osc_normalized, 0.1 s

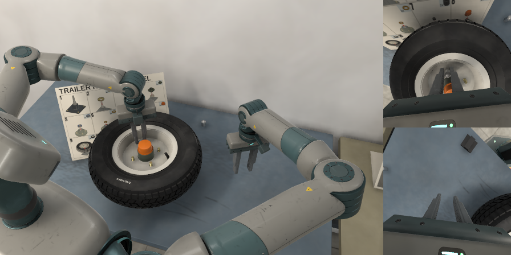R 635 -222 158, -1 0 -100, -67 75 0, 39. L 571 160 160, 0 1 -100, 71 -70 0, 18. Base. Camera -66 -404 1086, 61 33 -72, 49 -87 1

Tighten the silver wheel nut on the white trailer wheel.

[0.000, 0.000, 0.000, 0.000, 0.000, 0.000, 0.38, 0.003, -0.014, 0.000, -0.001, -0.001, -0.342, 1.00, 0.000, 0.000, 0.000]
